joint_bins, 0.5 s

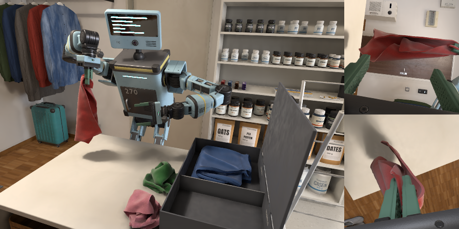R joints 138 14 -86 73 -79 100 -25, 548 -49 1221, 21 2 -98, 97 -7 21, 4. L joints 86 75 -79 122 -3 17 -21, 470 175 1056, 42 -90 -10, -10 -15 98, 90. Torso joints 444. Base. Camera 1453 667 1467, -90 -28 -35, -31 95 4

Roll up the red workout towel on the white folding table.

128 128 128 128 128 128 128 1 120 124 135 136 124 109 110 197 128 128 128 128
